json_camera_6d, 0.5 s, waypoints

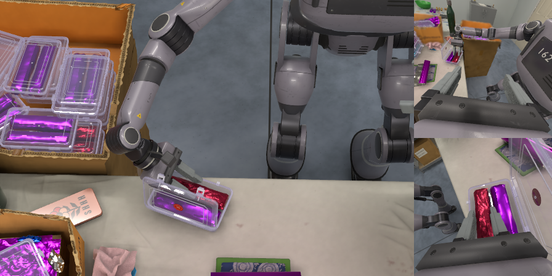R -35 113 1597, 71 54 46, -36 83 -42, 33. L 404 -101 1349, -82 -5 57, 37 -80 47, 94. Camera 1448, -3 -54 -84
{"right": {"position": [-0.035, 0.113, 1.597], "rotation": [0.608, -0.128, -0.783, -0.361, 0.835, -0.416], "gripper": 0.033}, "left": {"position": [0.404, -0.101, 1.349], "rotation": [-0.438, -0.594, -0.675, 0.371, -0.803, 0.467], "gripper": 0.094}}

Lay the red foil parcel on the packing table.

{"right": {"position": [-0.033, 0.115, 1.599], "rotation": [0.609, -0.126, -0.783, -0.361, 0.835, -0.416], "gripper": 0.037}, "left": {"position": [0.404, -0.101, 1.349], "rotation": [-0.438, -0.594, -0.675, 0.371, -0.803, 0.466], "gripper": 0.094}}
